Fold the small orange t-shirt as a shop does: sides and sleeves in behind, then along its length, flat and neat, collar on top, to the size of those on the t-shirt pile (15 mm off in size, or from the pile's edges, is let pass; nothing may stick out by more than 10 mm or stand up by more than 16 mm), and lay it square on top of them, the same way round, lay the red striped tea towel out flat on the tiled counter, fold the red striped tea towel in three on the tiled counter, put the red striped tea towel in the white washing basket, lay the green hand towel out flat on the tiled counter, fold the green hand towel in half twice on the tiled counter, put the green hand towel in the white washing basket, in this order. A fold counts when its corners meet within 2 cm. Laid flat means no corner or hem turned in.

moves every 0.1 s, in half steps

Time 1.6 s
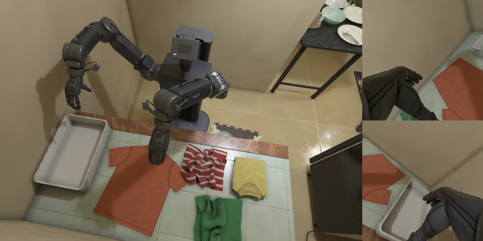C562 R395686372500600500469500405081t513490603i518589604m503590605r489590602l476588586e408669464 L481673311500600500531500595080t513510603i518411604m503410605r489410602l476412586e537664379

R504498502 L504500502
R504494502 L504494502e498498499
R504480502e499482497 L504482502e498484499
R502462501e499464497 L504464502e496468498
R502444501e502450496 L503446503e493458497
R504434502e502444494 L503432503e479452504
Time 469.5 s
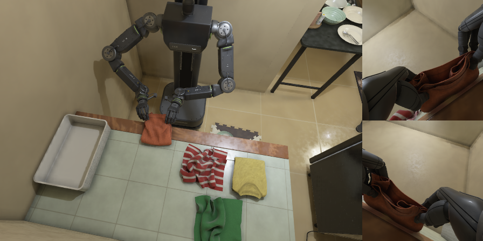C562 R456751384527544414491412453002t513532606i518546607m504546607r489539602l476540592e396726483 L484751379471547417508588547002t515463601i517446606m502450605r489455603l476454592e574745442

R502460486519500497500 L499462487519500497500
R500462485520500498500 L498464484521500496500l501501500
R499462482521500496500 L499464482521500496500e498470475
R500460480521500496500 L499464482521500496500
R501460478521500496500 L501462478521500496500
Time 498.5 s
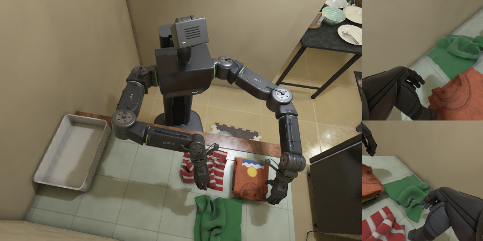C562 R531724295518598501511500401056t512505605i517573605m504573605r490575602l477575592e447675337 L600731283492600505517497599056t513495605i518427605m503426605r490426602l477425592e614688378

hold
hold
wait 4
Lt500501500i500498500
Lt500509500i500488498m500494500r500497500
Lt500523495i500475492m500482496r500487498l499493497
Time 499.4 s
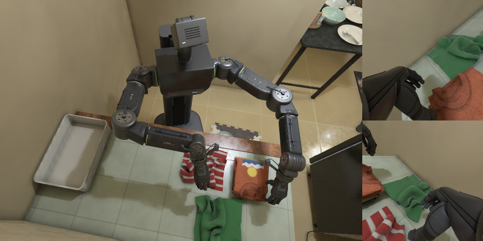C562 R531724295517598502510500401056t512505605i517573605m504573605r490575602l477575592e447675337 L600731283492600504517497599061t513498605i518423605m503425605r490426602l477425592e615688378

L499496502t499529490i500471488m500473492r500474493l498482491
Lt499525485i500476487m500474489r500472489l498477485
Lt500515489r500480491l499479484
Lm500489493r500489493l498485485
L497498503t501502497r500494495
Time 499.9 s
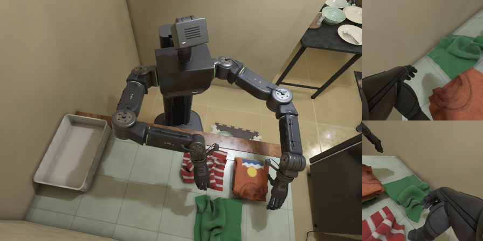C562 R531724295517598502510500401056t512505605i517573605m504573605r490575602l477575592e447675337 L600731283492600504517497599080t512531590i518390590m503392593r490393591l475399575e614688378

Lm500497498l499496496
L497498501503500499500l500497497
L497500501506500496500
L497500501511502494500l500499499
L497504501514502493500
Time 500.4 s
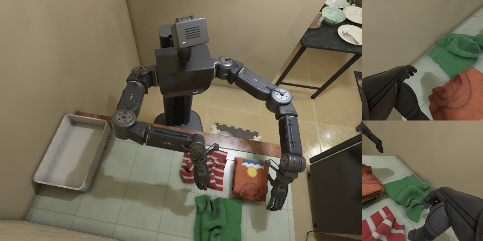C562 R531724295517598502510500401056t512505605i517573605m504573605r490575602l477575592e447675337 L601731283494600508517494598080t513531589i518390590m503389591r489389588l474395571e613688377

L497506501517502492500
L499508502518500493500
L498512504519500491500
L497516503519502491500
L498520506520502489500
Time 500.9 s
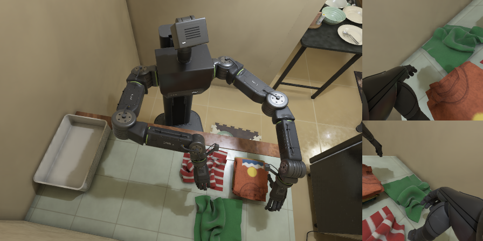C562 R531724295517598502510500401056t512505605i517573605m504573605r490575602l477575592e447675337 L601733283498598519517481597080t513531589i518390590m503389591r490389588l474395570e607687371

L498522506522502490500
L498526506519500491500
L497528507515500491500
L499532508509500493500
L500538511
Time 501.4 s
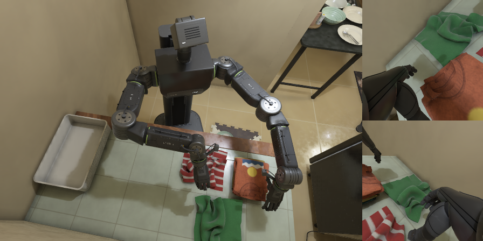C562 R531724295517598502510500401056t512505605i517573605m504573605r490575602l477575592e447675337 L601739284505594533516467593080t513531589i518390590m503389591r490389588l474395570e600689366

L500544511
L500546511
L498536510
hold
L498508506
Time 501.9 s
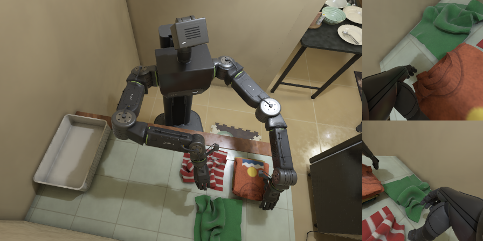C562 R531724295517598502510500401056t512505605i517573605m504573605r490575602l477575592e447675337 L601748285506594534516466593080t513531589i518390590m503389591r490389588l474395570e601693366

L498500504
hold
hold
L498500506
L497504507
L498506510
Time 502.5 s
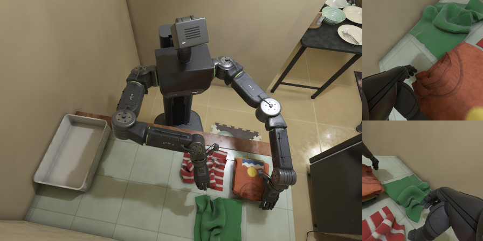C562 R531724295517598502510500401056t512505605i517573605m504573605r490575602l477575592e447675337 L601748286506594534516466593080t513531589i518390590m503389591r490389588l474395570e602694367

Re503502499 L497506512e504498502
L496504514
L498502514
L497500516
L499500517
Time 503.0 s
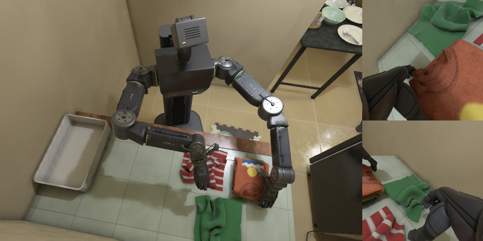C562 R531724295517598502511500401056t512505605i517573605m504573605r490575602l477575592e447675337 L601750288506594534516466593080t513531589i518390590m503389591r490389588l474395570e605693369

L501496518
L501496518
L501494518
L499494517
L500494515
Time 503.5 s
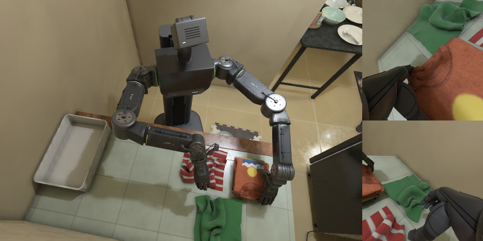C562 R531724295517598502510500401056t512505605i517573605m504573605r490575602l477575592e447675337 L602749291506594534516466593080t513531589i518390590m503389591r490389588l474395570e608692372

L501494513
L501494513
L500494511
L499494508
hold
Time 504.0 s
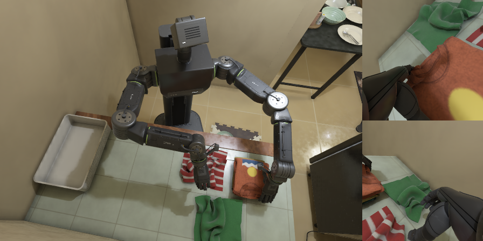C562 R531724295517598502510500401056t512505605i517573605m504573605r490575602l477575592e447675337 L602748293506594534516466593080t513531589i518390590m503389591r490389588l474395570e610691374

hold
hold
L498498506
hold
L499496508
L499496508502502501500
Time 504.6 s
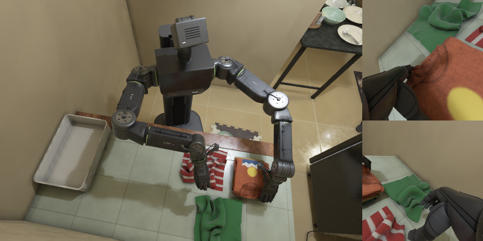C562 R531724295517598502510500401056t512505605i517573605m504573605r490575602l477575592e447675337 L602748294506594534516466593080t513531589i518390589m503389591r490389588l474395570e611691374

L501496509
L499496508
L499498508500500500500
hold
hold
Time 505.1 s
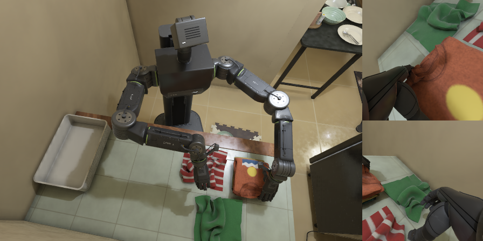C562 R531724295517598502510500401056t512505605i517573605m504573605r490575602l477575592e447675337 L602748295506594534516465592080t513531589i518390589m503389591r490389588l474395570e612691375

hold
L495498491
L493496482m500501500
L492494473
L491492470498498499500
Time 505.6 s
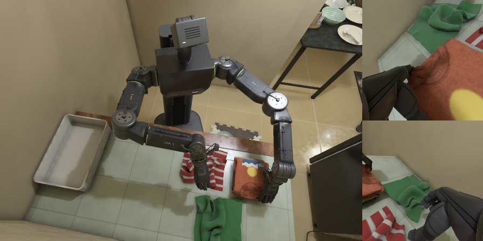C562 R531724295517598502510500401056t512505605i517573605m504573605r490575602l477575592e447675337 L602748292505594534517465592080t513531589i518390589m503390591r490389588l474395570e609691372

L493490471
L494484473496500500500
L495476476494500499500
L499466478491500501500
L502458481491500501500
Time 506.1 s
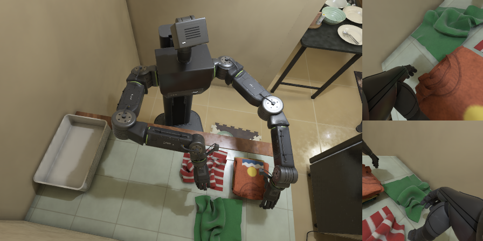C562 R531724295517598502510500401056t512505605i517573605m504573605r490575602l477575592e447675337 L601744286505595532516468593080t513531589i518390589m503390591r490389588l474395570e603691368

L504454485491500501500
L507454490491500501500
L509458493491500501500
L514460497491500501500
L518462499493500501500
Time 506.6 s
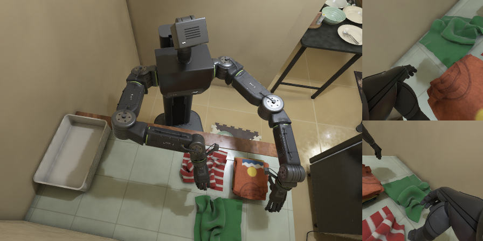C562 R531724295517598502510500401056t512505605i517573605m504573605r490575602l477575592e447675337 L603736283504596526516473595080t513531589i518390589m503390591r490389588l474395570e603688368

L519464502493500501500
L519468502493500501500
L516470503e497484503
L515472504496500500500
L511480505
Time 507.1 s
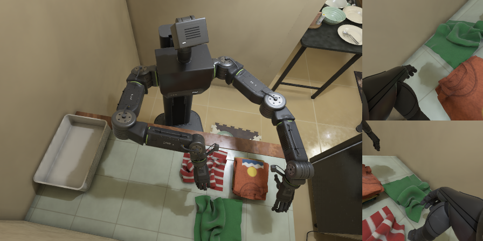C562 R531724295517598502510500401056t512505605i517573605m504573605r490575602l477575592e447675337 L607729282503598521517478596080t513531589i518390589m503390591r490389588l474395570e604685369

hold
hold
hold
hold
L496500500t500495505i500506505m500505505r500505505l502505506
L492500499t500490509i500511509m500511509r500511509l502509510
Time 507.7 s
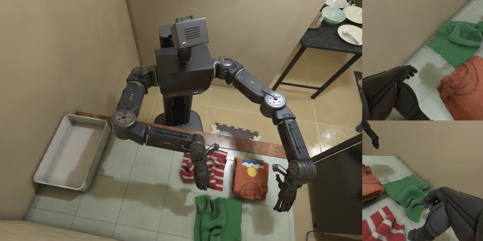C562 R531724295517598502510500401056t512505605i517573605m504573605r490575602l477575592e447675337 L608728282503598521516479596080t513529591i518393592m503392594r490392590l475397573e604685369

L490502498t500489509i500512509m500512509r500512509l502510510
L490502498t500492505i500513508m500513508r500513508l501511509
L491502496502500501500t500495502i500513507m500512506r500512506l500510508
L489502495t500496502i500512506m500512504r500512504l500510506
L488502497502500501500t500495503i500511503m500511502r500510502l500509505
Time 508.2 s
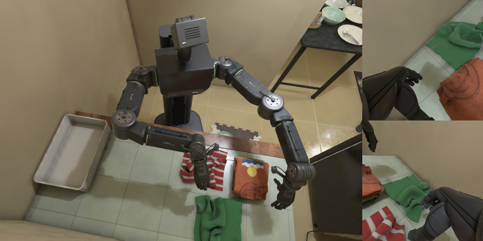C562 R531724295517598502510500401056t512505605i517573605m504573605r490575602l477575592e447675338 L606729280503598522517478596080t513517600i518412605m503413605r490413602l476414587e601685367

L488504497502500501500t500494504i500510502m500510501r500510501
L488504497t500493503i500511500m500512500r500512500
L488506497502498501500t500490503i500511500m500512500r500512500
L490506498503498499500t500487502i500510500m500512500r500512500l501504502
L490506498503500499500t500487501i500511500m500512500r500512500l501509503
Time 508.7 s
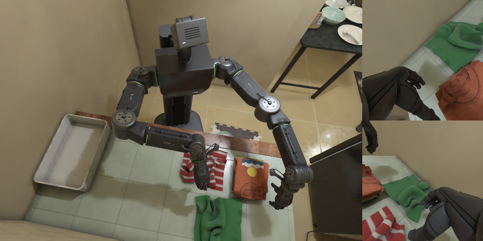C562 R531724295517598502510500401056t512505605i517573605m504573605r490575602l477575592e447675338 L605730279502597523516476596059t513502605i518430606m503431605r490431602l477420590e597686364

L490506498503500499500t500490500i500511500m500510500r500507500l500514502
L489506500502500501500t500492499i500505500m500505500r500505500l500515501
L491506501502500501500t500490500i500503500m500503500r500503500l500505500
L491506501502500501500t500489500l500504500
L491506501t500499500i500502500
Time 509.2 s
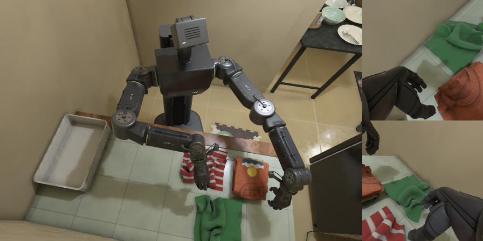C562 R531724295517598502510500401056t512505605i517573605m504573605r490575602l477575592e447675338 L603732278502597525516475595035t513487605i518439606m503439605r490438602l477436592e591687361

L490508502502500501500t500490498i500507498m500503499e437512473
L491508507t500497500i500501500m499500500e446510475
L492508509503500499500t500496500i500501500m500501500
Li500497501m500499501
Li500498500
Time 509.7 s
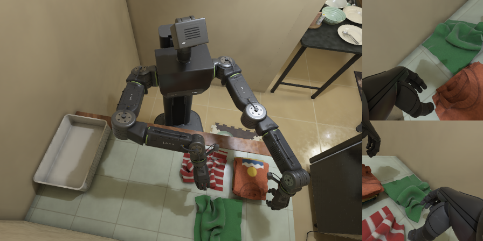C562 R531724295517598502510500401056t512505605i517573605m504573605r490575602l477575592e447675338 L602733277501596527516473595030t513483604i518441606m503440605r490438602l477437592e582689357

Lm500499500
L497500507500500500500
hold
hold
hold
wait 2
